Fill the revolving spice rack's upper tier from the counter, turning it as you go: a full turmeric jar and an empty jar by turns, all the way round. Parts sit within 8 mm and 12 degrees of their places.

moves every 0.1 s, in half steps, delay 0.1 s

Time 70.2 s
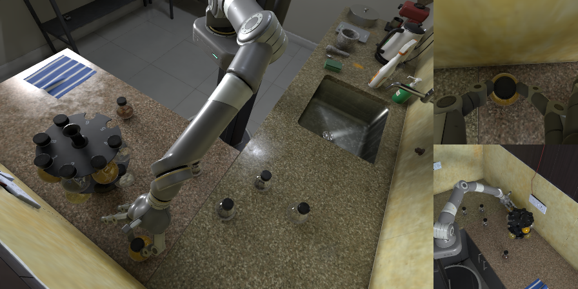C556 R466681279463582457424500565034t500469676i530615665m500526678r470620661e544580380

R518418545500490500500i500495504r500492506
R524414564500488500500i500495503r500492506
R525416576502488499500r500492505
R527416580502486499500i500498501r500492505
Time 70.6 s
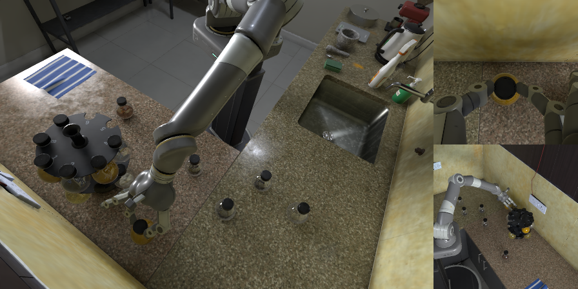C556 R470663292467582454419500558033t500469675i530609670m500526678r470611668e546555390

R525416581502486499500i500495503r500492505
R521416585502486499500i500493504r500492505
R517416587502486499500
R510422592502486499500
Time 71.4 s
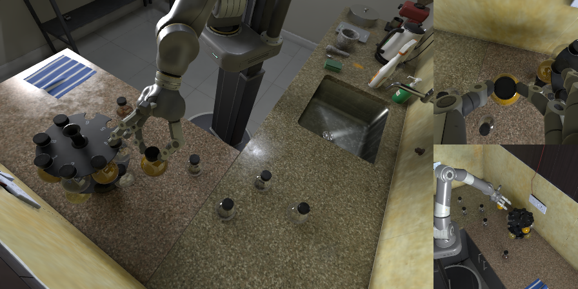C556 R475632333479582447407500536033t500469675i530599675m500526678r470600675e532513434

R470502605502482499500e447472576
R463516600502486499500
R456526598502490499500i500497501
R443534593502498499500
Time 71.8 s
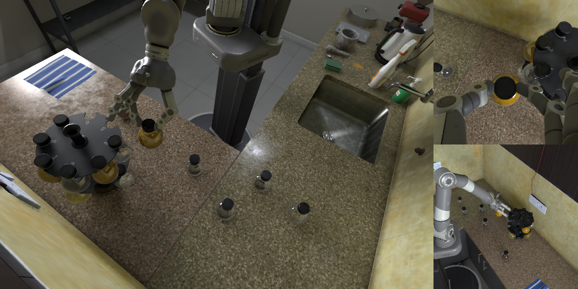C556 R467635356485582445403500526033t500469675i530596676m500526678r470600675e521508449

R432540583502510499500
R427542563502522499500
R430538540502532499500
R443528519502532499500
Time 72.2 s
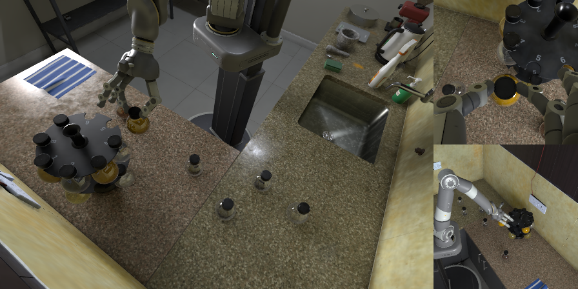C556 R452643370478583448409501541033t500469675i530595676m500526678r470600675e516510445

R461516506501524502500
R479508503501516502500
R492502501
hold
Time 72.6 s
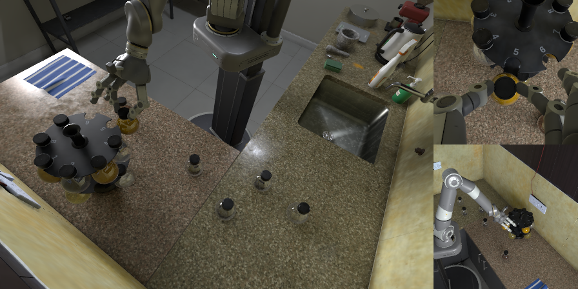C556 R446646371471583452414500552033t500469675i530595676m500526678r470600675e515511441

hold
hold
hold
hold
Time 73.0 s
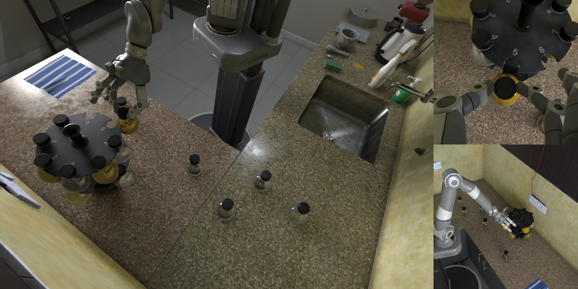C556 R446646371471583452414500552033t500469675i530595676m500526678r470600675e515511441

R502498499
hold
hold
hold
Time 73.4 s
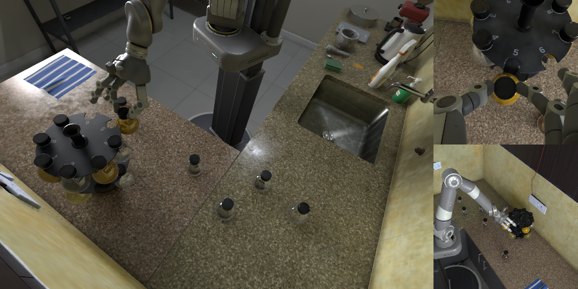C556 R446646371471583452414500552033t500469675i530595676m500526678r470600675e515511441

hold
R489502490
R477502478
R470500472e494514468
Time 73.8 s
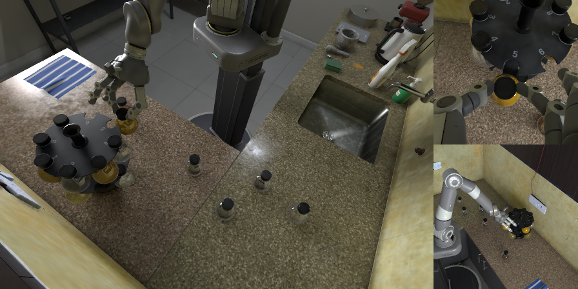C556 R444646369471583452414500552033t500469675i530595676m500526678r470600675e514511440

R470500472e495514469
R476498476
R483498481
R488498488
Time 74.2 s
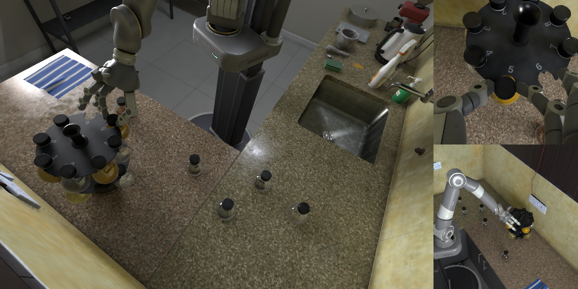C556 R438646363471583452414500552033t500469675i530595676m500526678r470600675e512515433

R492498493498502501500
R503498492498514501500
R512498488501526502500
R517498484501528502500
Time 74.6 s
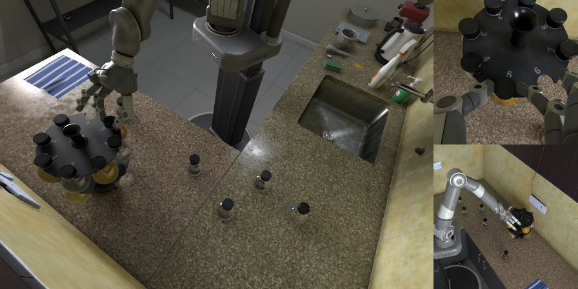C556 R438646361468583454418500558033t500469675i530595676m500526678r470600675e513515432

R518500481500526500500e542508472
R515500480500524500500e559516456
R515500476500522500500e570524451
R514500476500522500500e577534446
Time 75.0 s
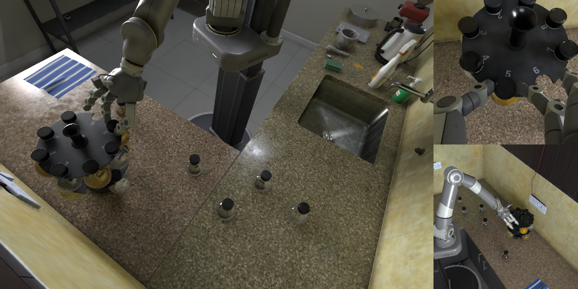C556 R442646356459583462433500574033t500469675i530595676m500526678r470600675e526518423

R513500475500524500500e589544440
R512500468501528502500e603562432
R512498464499530503500e611580429
R511498462498532501500e600590434
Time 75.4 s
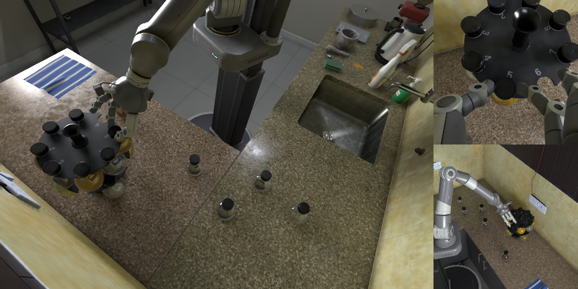C556 R444646351453583470446500584033t500469675i530595676m500526678r470600675e542527413

R506498464500534500500e581592442
R501500473501534502500e565592449
R500502480501532502500e552584459
R500500489498520501500e527552477
